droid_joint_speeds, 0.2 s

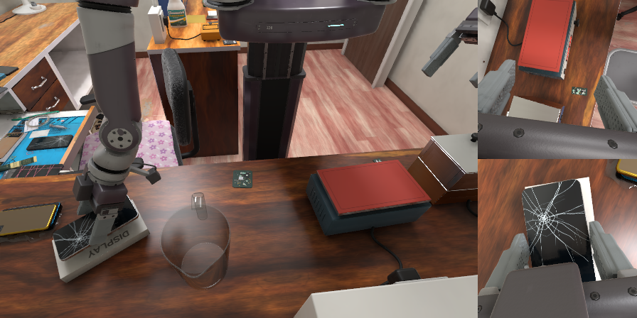R joints 30 76 0 86 48 -21 -24, 505 -514 78, 31 -49 -82, -84 -55 1, 73. L joints 35 18 22 121 62 45 1, 370 234 296, 29 -56 -78, -96 -11 -28, 94. Torso joints 887. Camera 782 -234 531, -68 6 -73, 10 100 0

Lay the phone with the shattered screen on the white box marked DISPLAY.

[-0.01, 0.15, -0.01, -0.16, 0.13, -0.01, -0.02, 0.39, 0.00, 0.00, 0.00, 0.00, 0.00, 0.00, 0.00, 0.00, 0.000]
